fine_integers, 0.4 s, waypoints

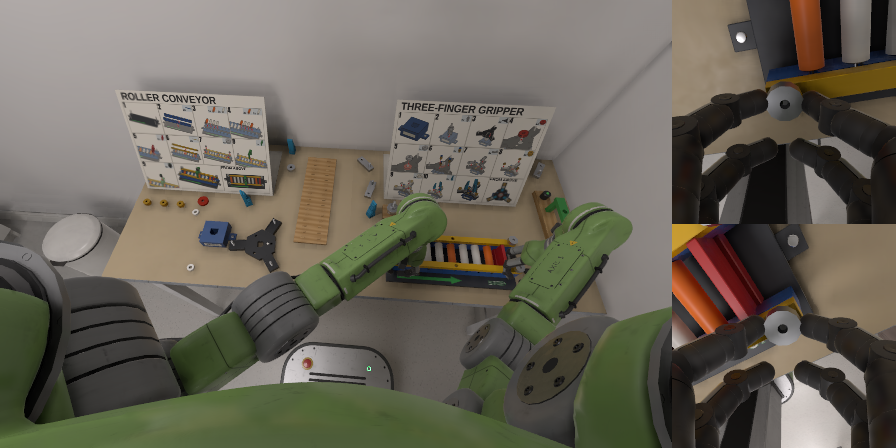R 375 -449 77, 0 0 -100, -46 -89 0, 20, tips 18 -19 146, 18 18 146, -18 15 145, -18 -15 145. L 371 -134 78, 0 0 -100, -19 -98 0, 19, tips 18 18 146, 18 -17 146, -18 -12 144, -18 12 144. Base. Camera 97 3 799, 47 4 -88, 8 -100 0
37452,-44927,7749,30510,-7416,-30,2029,1838,-1871,14576,1842,1757,14588,-1842,1469,14495,-1842,-1491,14490,37104,-13363,7755,31245,-3005,-17,1906,1839,1760,14618,1842,-1746,14584,-1842,-1171,14388,-1842,1191,14389,0,0,0

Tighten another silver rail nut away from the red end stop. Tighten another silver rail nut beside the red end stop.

37823,-44481,7714,29220,-11605,69,205,1820,922,13242,1842,-2174,12353,-1842,-1902,12609,-1842,1876,12598,37370,-12927,7737,30579,-7191,79,190,1841,-1035,13161,1842,1974,12433,-1842,1905,12681,-1842,-1882,12681,18,10,8
